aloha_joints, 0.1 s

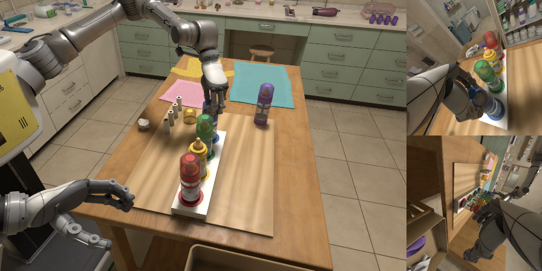R joints 87 84 -93 133 29 -17 -12, 622 -161 1055, 90 11 -42, -20 97 -16, 78, tips 11 4 134, 24 98 135, 6 98 135, -12 99 132. L joints 102 82 -96 102 117 -47 -13, 662 325 1032, 1 0 -100, -68 73 0, 46, tips 13 -18 134, 26 -80 136, 7 -79 135, -12 -47 60. Torso joints 625. Base. Camera 858 -358 1499, -24 73 -64, 94 33 2
[1.779, 1.432, -1.671, 1.787, 2.050, -0.815, -0.235, 0.44, 0.013, -0.018, 0.134, 0.026, -0.080, 0.136, 0.007, -0.079, 0.135, -0.012, -0.047, 0.060, 1.522, 1.467, -1.620, 2.328, 0.500, -0.300, -0.202, 0.76, 0.011, 0.004, 0.134, 0.024, 0.098, 0.135, 0.006, 0.098, 0.135, -0.012, 0.099, 0.132, 0.625, 0.000, 0.000, 0.000]

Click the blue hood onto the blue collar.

[1.754, 1.423, -1.679, 1.788, 2.044, -0.795, -0.239, 0.30, 0.017, -0.059, 0.122, 0.023, -0.059, 0.131, 0.006, -0.060, 0.128, -0.011, -0.046, 0.060, 1.528, 1.462, -1.625, 2.321, 0.508, -0.297, -0.206, 0.75, 0.011, 0.004, 0.134, 0.024, 0.099, 0.135, 0.006, 0.098, 0.136, -0.012, 0.099, 0.132, 0.624, 0.000, 0.000, 0.000]
